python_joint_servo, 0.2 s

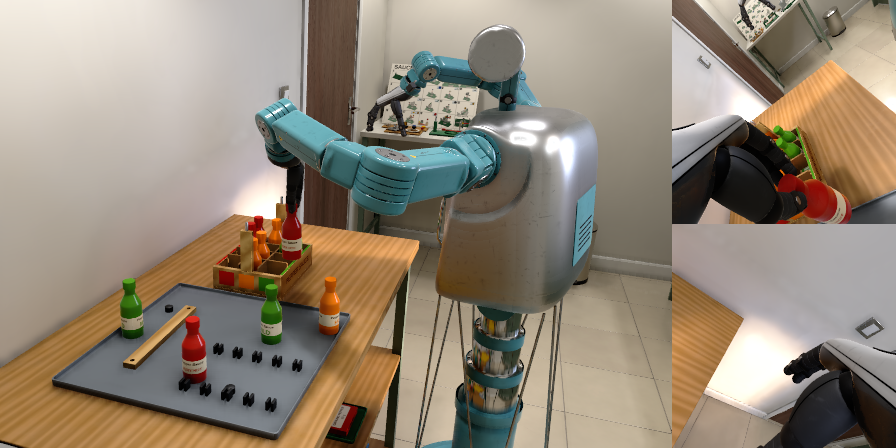R joints 127 57 -101 115 80 -77 59, 493 -244 324, 0 0 -100, 100 0 0, 96, tips 15 -12 123, 21 106 124, 4 106 125. L joints 46 95 -29 112 123 -73 -43, 369 381 266, 0 0 -100, -49 87 1, 16, tips 16 -30 124, 21 -62 125, 3 -62 126. Torso joints 342. Base. Camera -379 1369 664, 51 -79 -33, -83 -55 4
right.servo_j([2.214, 0.994, -1.760, 2.008, 1.400, -1.347, 1.038])
right.gripper.move(0.096)
right.move_thumb(0.015, -0.012, 0.123)
right.move_index(0.021, 0.106, 0.124)
right.move_middle(0.004, 0.106, 0.125)
left.servo_j([0.811, 1.665, -0.499, 1.949, 2.148, -1.265, -0.755])
left.gripper.move(0.016)
left.move_thumb(0.016, -0.030, 0.124)
left.move_index(0.021, -0.062, 0.125)
left.move_middle(0.003, -0.062, 0.126)
torso.move(0.342)
base.move(0.000, 0.000, 0.000)

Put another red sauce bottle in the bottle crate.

right.servo_j([2.206, 0.997, -1.764, 2.010, 1.393, -1.340, 1.040])
left.servo_j([0.977, 1.367, -0.404, 1.872, 1.882, -1.492, -0.425])
left.gripper.move(0.002)
left.move_thumb(0.016, -0.048, 0.119)
left.move_index(0.020, -0.051, 0.122)
left.move_middle(0.004, -0.054, 0.123)
torso.move(0.345)
